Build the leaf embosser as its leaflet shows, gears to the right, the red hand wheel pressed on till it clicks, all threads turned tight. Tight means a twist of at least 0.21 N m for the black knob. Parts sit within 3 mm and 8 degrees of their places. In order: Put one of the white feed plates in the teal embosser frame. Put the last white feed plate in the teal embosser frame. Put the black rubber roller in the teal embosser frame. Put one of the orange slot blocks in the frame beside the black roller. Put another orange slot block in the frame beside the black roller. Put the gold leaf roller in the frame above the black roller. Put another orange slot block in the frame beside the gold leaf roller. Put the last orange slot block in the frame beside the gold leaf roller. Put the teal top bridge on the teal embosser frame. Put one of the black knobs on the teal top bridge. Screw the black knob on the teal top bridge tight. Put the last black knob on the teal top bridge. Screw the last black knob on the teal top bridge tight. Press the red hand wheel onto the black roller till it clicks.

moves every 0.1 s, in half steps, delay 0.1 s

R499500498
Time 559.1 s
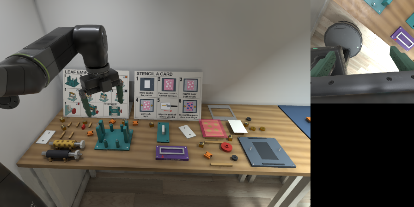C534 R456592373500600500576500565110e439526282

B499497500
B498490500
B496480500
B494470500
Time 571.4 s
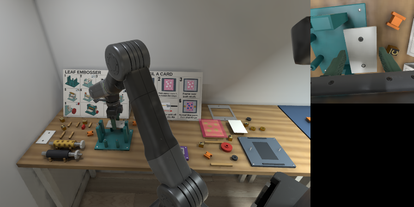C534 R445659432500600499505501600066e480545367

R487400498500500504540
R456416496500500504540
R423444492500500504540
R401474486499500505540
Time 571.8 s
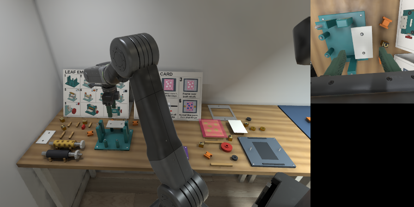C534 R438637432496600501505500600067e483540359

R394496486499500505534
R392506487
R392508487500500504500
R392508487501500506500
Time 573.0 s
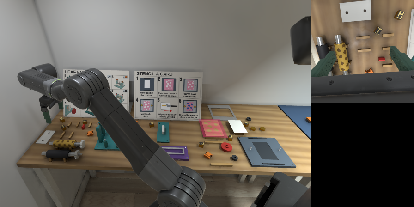C534 R369640425487599501505500600110e446568364

R412548489
R443574494501500506500
R473590497501500506500
R496576500501500506500
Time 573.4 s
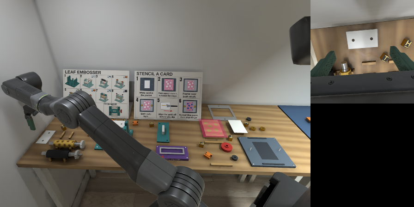C534 R349654422483599501506500600110e433589365

R502554499500500504500
R504526500
hold
hold
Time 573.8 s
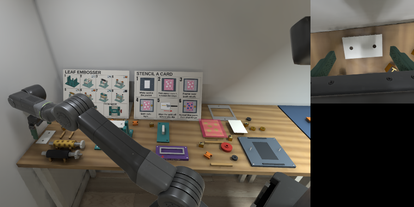C534 R349664422481598501506500600110e432590366

hold
hold
hold
R503496501
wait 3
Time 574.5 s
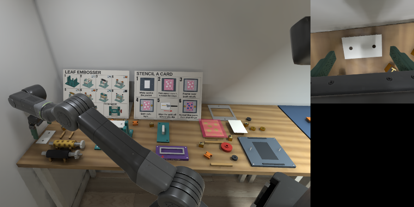C534 R349664423481598501506500600110e432590366

R502528499
R500554500
R497558499
R497540499
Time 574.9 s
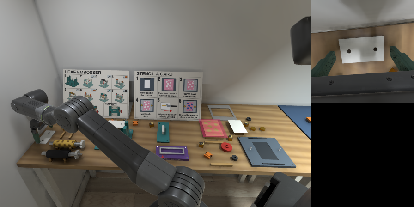C534 R348673423481598501506500600110e431594366

R500520500
R503504501
hold
R504498500500500500480
hold
R502498499
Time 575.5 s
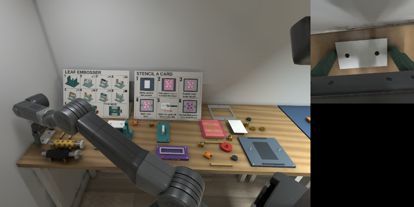C534 R348676423481598501505500600110e430595367

hold
hold
hold
hold
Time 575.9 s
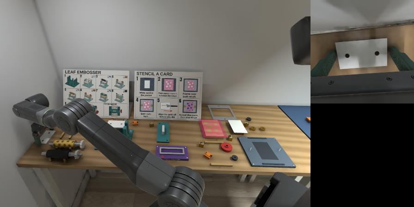C534 R348676423481598501506500600100e430596367

hold
hold
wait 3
R506466499500504500500
R512432500500512500500
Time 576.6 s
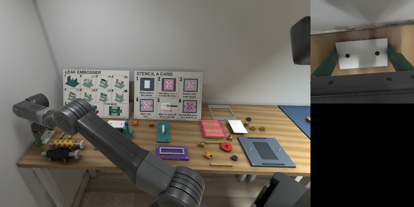C534 R348675422481598501506500600099e430596367

R528416497501522502500
R549424492500530500500
R571440486500534500500
R588462483500536500500
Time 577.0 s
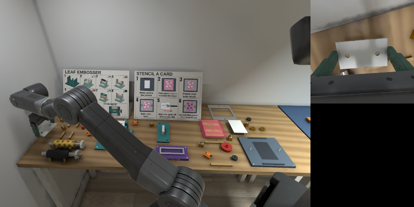C534 R355659421481598505524500597099e436581364

R595474476500536500500
R596478469499536498500
R592480459499536498500
R588482453499536498500
